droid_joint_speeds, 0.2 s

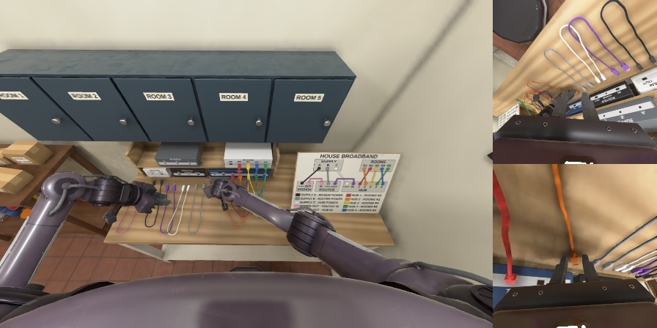R joints 35 -9 -66 45 -9 -39 46, 555 167 20, 49 30 -82, -52 86 0, 28. L joints -13 48 16 113 -82 -22 49, 410 317 184, 32 -33 -89, 71 70 0, 25. Torso joints 785. Base. Head 0 52. Camera 130 3 769, 61 0 -79, 0 -100 0

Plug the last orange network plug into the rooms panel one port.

[0.01, -0.05, -0.01, -0.12, 0.02, 0.07, -0.02, 0.75, 0.00, 0.00, 0.00, 0.00, 0.00, 0.00, 0.00, 0.77, 0.000, 0.000, 0.000, 0.00, 0.00, 0.00]
